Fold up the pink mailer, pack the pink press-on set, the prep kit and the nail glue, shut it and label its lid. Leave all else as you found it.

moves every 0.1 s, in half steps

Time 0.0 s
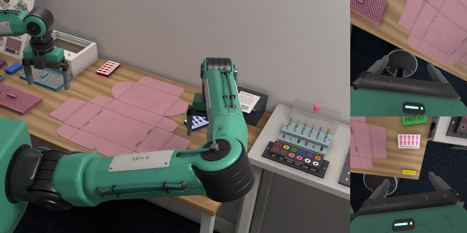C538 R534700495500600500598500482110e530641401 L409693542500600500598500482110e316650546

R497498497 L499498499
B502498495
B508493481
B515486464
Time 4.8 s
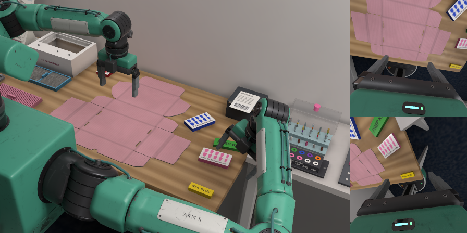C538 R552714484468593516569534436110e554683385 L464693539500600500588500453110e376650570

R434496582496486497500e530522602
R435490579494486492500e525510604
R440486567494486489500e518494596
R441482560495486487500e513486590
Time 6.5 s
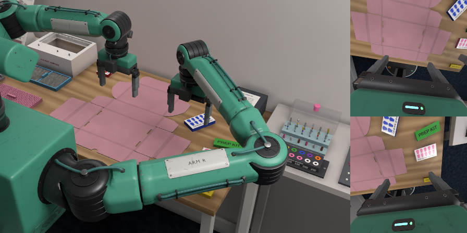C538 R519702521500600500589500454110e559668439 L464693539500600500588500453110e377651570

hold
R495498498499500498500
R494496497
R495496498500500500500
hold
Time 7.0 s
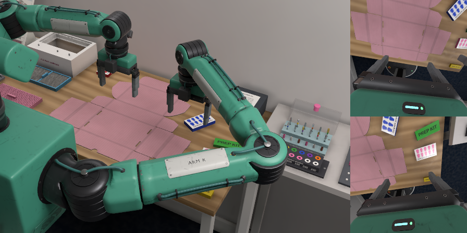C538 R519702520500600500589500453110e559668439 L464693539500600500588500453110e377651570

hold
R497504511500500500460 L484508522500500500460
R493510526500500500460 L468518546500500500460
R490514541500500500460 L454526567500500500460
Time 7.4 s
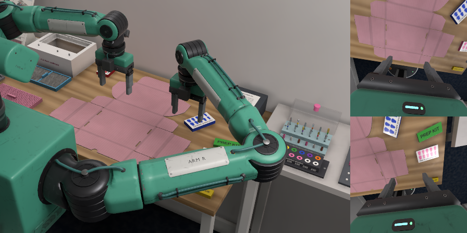C538 R518704524500600500589500453065e558668442 L460696546500600500588500453078e373653572

R489516548500500500460 L446530578500500500460e436524520
R491520552500500500460 L445532580500500500460e432524517
R490522555502500499463 L445532580500500500460
R490524555 L446532582500500500470
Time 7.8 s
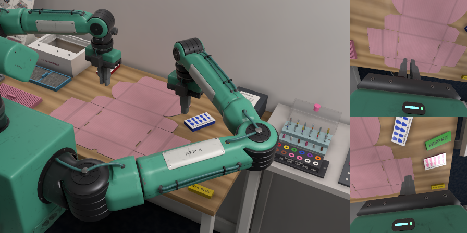C538 R517708535499600500588500453000e556669452 L450702562500600500588500453009e358658576

R490524555 L446530582
R489528553 L445530580
R492532549 L445532580
R493540542 L447536580e451520501
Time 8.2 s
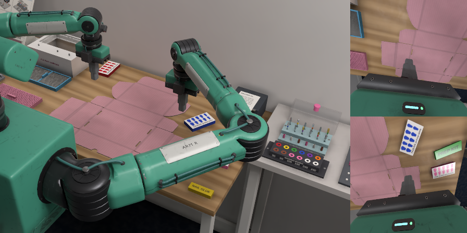C538 R515715547500600500589500453000e552672462 L438709581500600499588500453000e345665577

R493546535 L451540575
R496548522 L457556565
R498548513e494520514 L465572550
R498538505e495512512 L479568529
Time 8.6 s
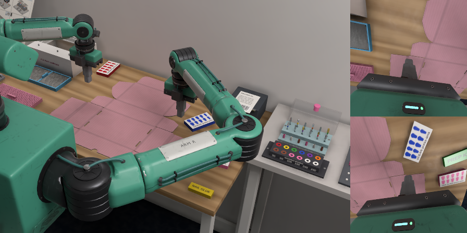C538 R514726553500600500589500454000e550676467 L429722595500600499588500453000e337671577

R497526499500500500500 L492554511
R498512496 L498530501
R501502497
hold
R499498498
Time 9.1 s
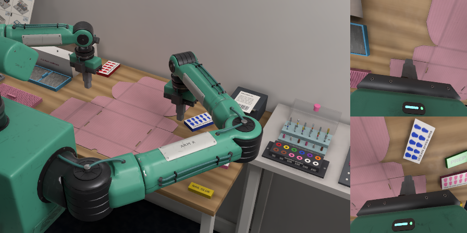C538 R514730553500600500589500454000e550678467 L428730597500600500589500453000e336674578

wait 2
L498496496
R502498499
hold
R499498498 L501498497
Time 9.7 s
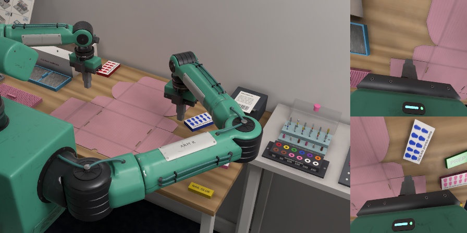C538 R514730553500600500589500454000e550678467 L428729597500600500589500453000e336674578

hold
hold
R497516499 L500516500
R496536500 L502538499
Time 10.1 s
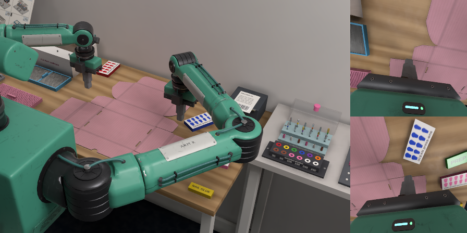C538 R514731553500600500589500454000e550678467 L428731597500600500589500453000e336675578

R495552503 L504552500
R495556503 L504554500
R496544500 L500542500
R496528497 L499528498e503508501
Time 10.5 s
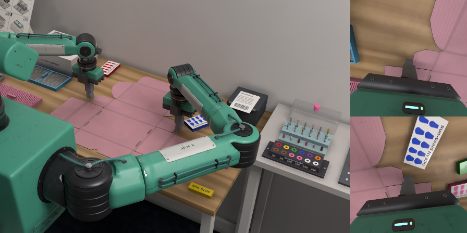C538 R513743554500600500589500454000e549684468 L429742597500600499589500453000e338681578

R497512499e497502506 L499512498
R499502498
hold
hold
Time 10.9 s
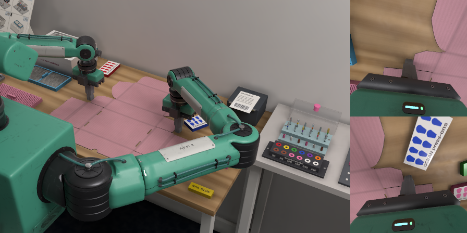C538 R513744554500600500589500454000e549684468 L429743597500600500589500453000e338680578

R499502498
R499506498
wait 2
L499508498
L499514498
L497516499
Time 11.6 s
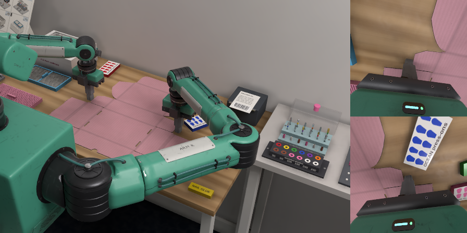C538 R513744554500600501589500454000e549684468 L429743597501600500589500454000e338680578

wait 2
R498502501 L499508498
R496498502 L502500499
R493498504 L505498497
R491498505 L509498495
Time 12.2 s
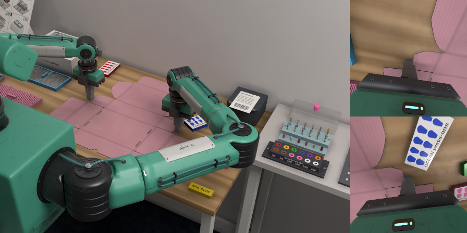C538 R512744554500600500589500453000e549684469 L430743597500600500589500454000e338680578

R492496502 L506496495
R495494498 L504494495
R495484498 L503484494
R494472501 L505472493
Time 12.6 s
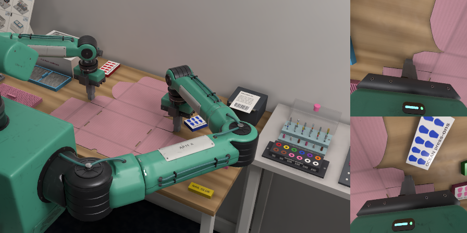C538 R512743555500600499588499453000e549683469 L430742597500600500589500454000e339679578

R488464504 L512464492
R485462506 L515460490
R480462508 L520460487
R480468508 L519466488
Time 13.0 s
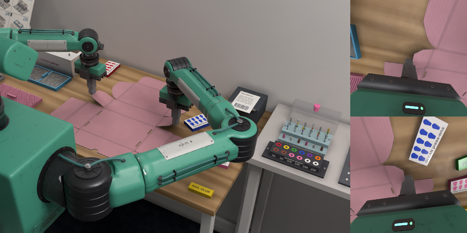C538 R510735556501600499588499453000e548680471 L432734596499600500589501454000e341676578

R494482501504498507500 L504484495498500492500
R512500492506498512500 L487500505495500487500
R520522487509500518500 L476520510491500482500
R520536487514500522500 L478536509488500477500
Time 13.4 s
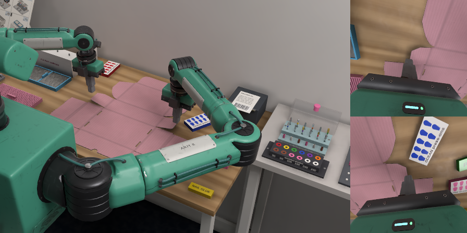C538 R511735555492600503588508454000e550683466 L431735596508600496588491454000e335679577

R510542493513500525500 L488542504487500475500
R496534500513500525500e510530472 L503534496487500475500
R486510507514500527500 L513510491487500475500
R478486509513502525500 L519486488487500475500
